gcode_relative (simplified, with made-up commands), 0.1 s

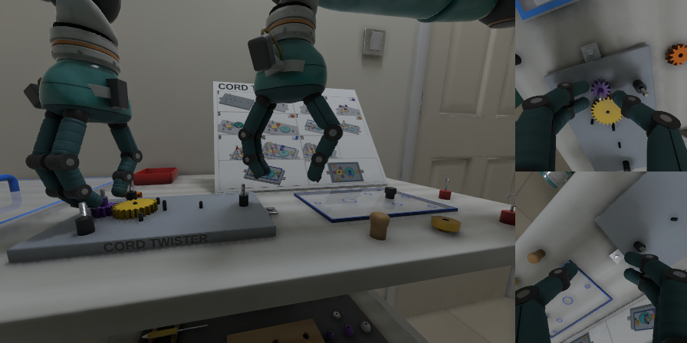R 413 -103 74, 1 0 -100, 61 79 0, 57, tips 0 -38 145, 12 36 147, -12 36 147. L 443 134 47, -2 1 -100, 94 -34 -2, 27, tips 0 22 146, 12 -22 147, -12 -22 147. Base. Head -11 9. Camera 178 -18 108, 97 -19 -16, -19 -98 0

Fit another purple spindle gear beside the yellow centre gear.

T1 G91 G1 X0.0 Y0.0 Z0.0 A0.0 B0.0 C0.0 S57.6
T2 G91 G1 X-3.2 Y13.8 Z8.5 A0.0 B0.0 C-1.5 S34.1
T2 M100 (middle) 0.0 -1.1 0.0
